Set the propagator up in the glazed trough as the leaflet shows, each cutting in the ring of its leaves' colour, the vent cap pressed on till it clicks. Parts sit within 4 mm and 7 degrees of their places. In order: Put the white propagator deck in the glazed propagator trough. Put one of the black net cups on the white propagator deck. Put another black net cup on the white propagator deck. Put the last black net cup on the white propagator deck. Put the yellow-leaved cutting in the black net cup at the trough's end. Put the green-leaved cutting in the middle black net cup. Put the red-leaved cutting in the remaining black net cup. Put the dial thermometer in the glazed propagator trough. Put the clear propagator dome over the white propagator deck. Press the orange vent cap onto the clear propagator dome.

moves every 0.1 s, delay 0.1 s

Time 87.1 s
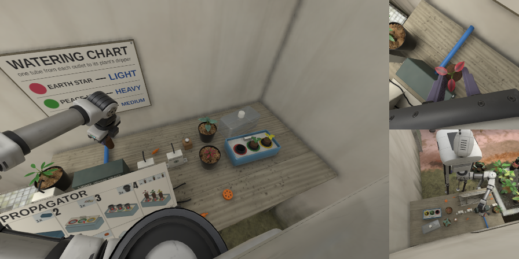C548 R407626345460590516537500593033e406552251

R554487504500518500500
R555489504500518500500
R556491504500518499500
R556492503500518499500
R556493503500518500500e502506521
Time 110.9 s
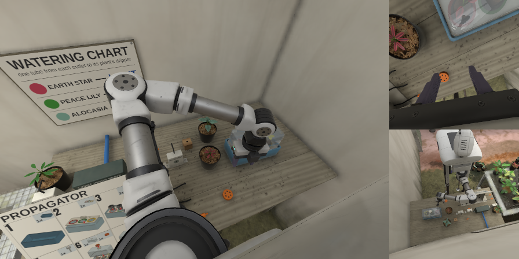C548 R544638320501600500599499512059e457556324

R478539467e489518500
R481539472e492519501
R484537476
R489528483
R494518490
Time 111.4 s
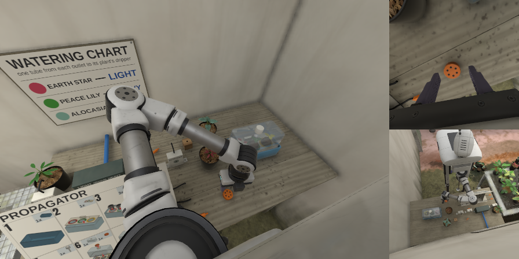C548 R534658304500600500599500512059e452565324

R497509495
hold
hold
hold
R501507500
R501514500
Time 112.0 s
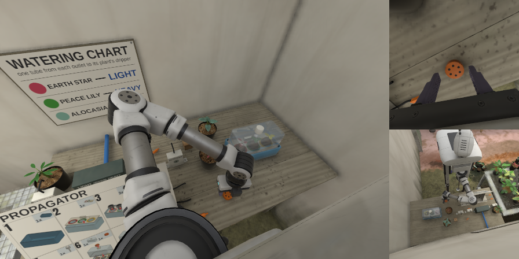C548 R533661302500600500599500512059e452568325

R501515499
R500512500
R500506500
R500502500
hold
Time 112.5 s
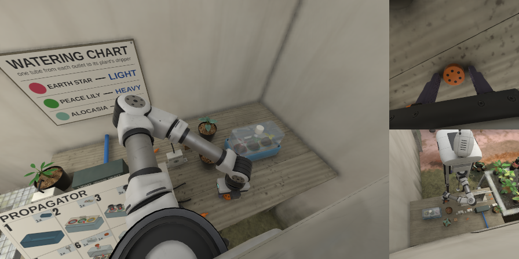C548 R533667302500600500599500512059e453572326

hold
R500500500500500500460
R500500500500500500460
R500500500500500500460
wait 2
R500500500500500500460
R500500500500500500490
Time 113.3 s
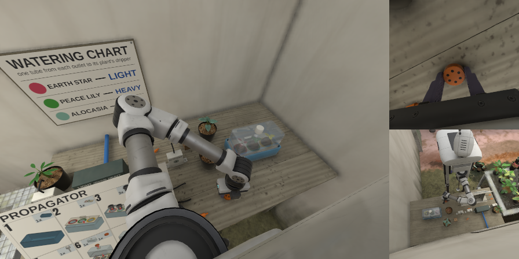C548 R533667302500600500599500512041e453572326

R500500500500500500490
R500500500500500500490
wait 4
R500492500
R500483500
R501471503
R504462507
R509457513
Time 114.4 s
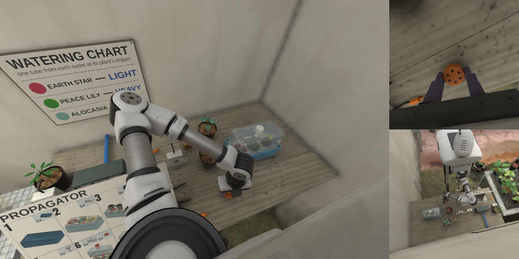C548 R533660303500600500599500512041e452567325

R514457520
R518460526
R520463530
R521466533
R523468535
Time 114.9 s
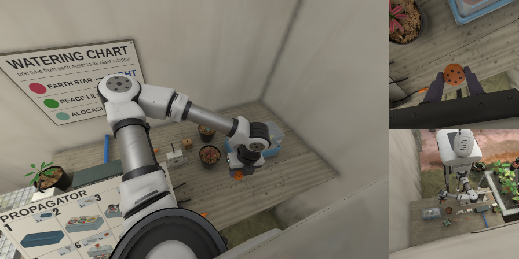C548 R541638314500600500599500512041e454556323

R524471536
R525474537
R525476538
R526478539
R526481540
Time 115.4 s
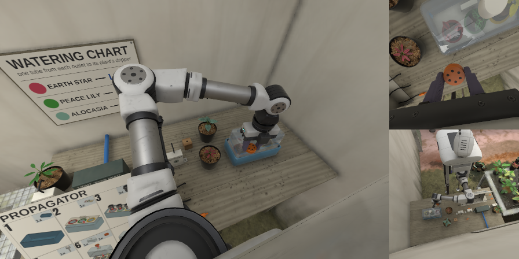C548 R553623334500600500599500512041e464552326

R526484541
R525488538500500499500
R523493534
R516497525
R510500516
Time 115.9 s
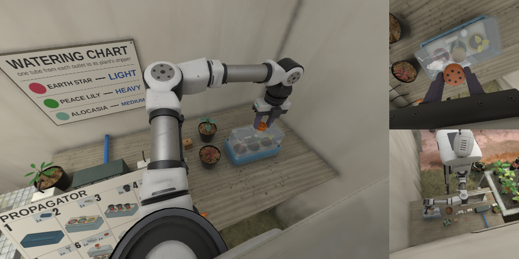C548 R567615355500600499599500512041e480552330

R504501508
hold
R500500500
hold
R500501500
R500506500
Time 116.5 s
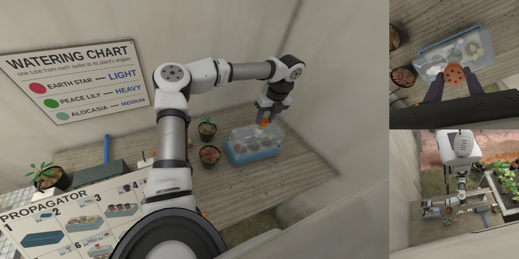C548 R570615359500600500599500512041e483553331

R500513500
R500516500
R500515500
R500512500
R500509500
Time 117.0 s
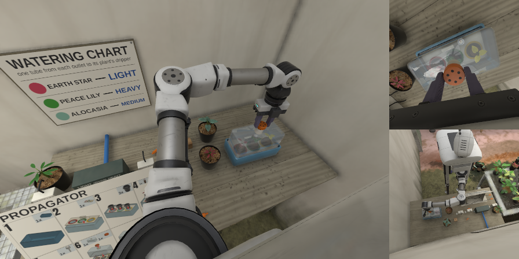C548 R569621359500600500599500512041e483556331

R500508500
R500508500
R500508500
R500508500
hold
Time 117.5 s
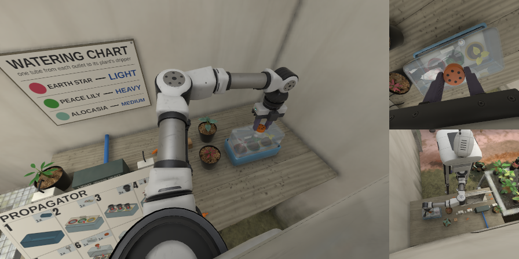C548 R570625360500600500599500512041e483558332

hold
R500504500
R500502500
hold
R500501500
hold
hold
R500501500500500500512
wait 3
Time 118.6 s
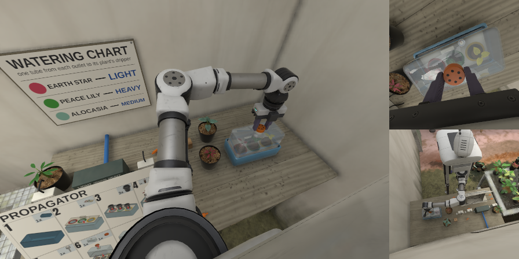C548 R569625360500600501599500512041e483558332

hold
hold
hold
hold
R500491500
R500479499
